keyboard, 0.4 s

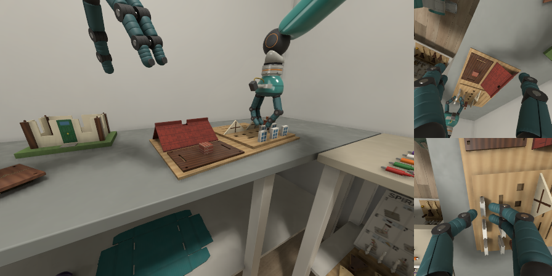R 198 96 476, -2 100 3, -52 -3 85, 20, tips 0 -19 146, 12 18 147, -12 18 146. L -137 -52 263, 14 97 21, -82 0 57, 126, tips 0 75 145, 12 -74 147, -12 -74 147. Base. Head -46 18. Camera 186, 0 31 95, 100 0 0

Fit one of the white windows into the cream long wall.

R> d2 f8 w2
